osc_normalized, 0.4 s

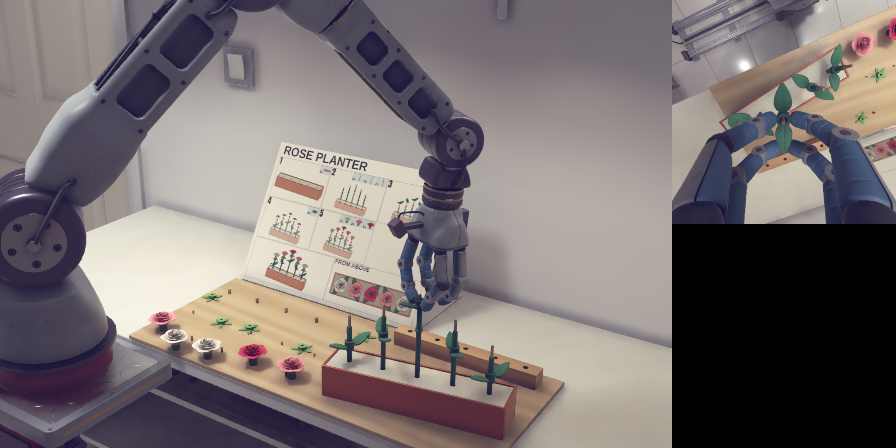R 668 -340 197, -7 6 -100, 35 94 3, 13, tips 19 -14 146, 18 14 146, -18 10 145, -18 -10 145. Base. Camera -416 -927 802, 76 53 -37, 57 -82 0

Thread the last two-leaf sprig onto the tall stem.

[0.002, 0.003, -0.125, 0.000, 0.000, 0.000, 1.00, 0.000, 0.000, 0.000, 0.000, 0.000, 0.000, 0.000, 0.000, 0.000, 0.000, 0.000, 0.000, 0.000, 0.000, 0.000]
